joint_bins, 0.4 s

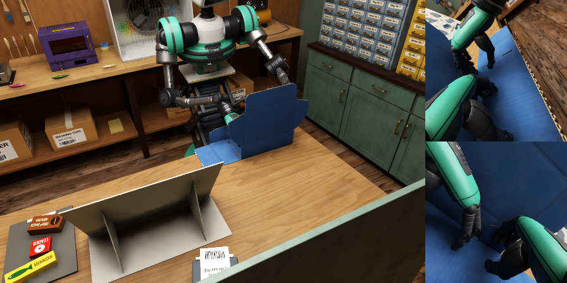R joints 30 13 -30 97 -7 -55 33, 627 -82 840, 41 3 -91, 91 8 41, 37, tips 15 21 125, 21 73 125, 4 72 125, -13 73 121, -27 76 109. L joints 60 13 -41 60 68 -74 -54, 603 31 816, 2 -1 -100, -22 98 -2, 83, tips 15 4 124, 21 -93 126, 4 -94 125, -13 -97 122, -27 -96 107. Torso joints 230. Base. Camera 1536 -544 1584, -77 27 -58, 37 93 -6

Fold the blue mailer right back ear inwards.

131 155 132 154 184 105 100 131 128 126 128 128 131 128 128 132 128 128 131 128 128 131 128 128 128 128 128 128 128 128 214 128 129 127 128 128 128 128 128 128 128 128 128 128 128 128 128 128 128 128
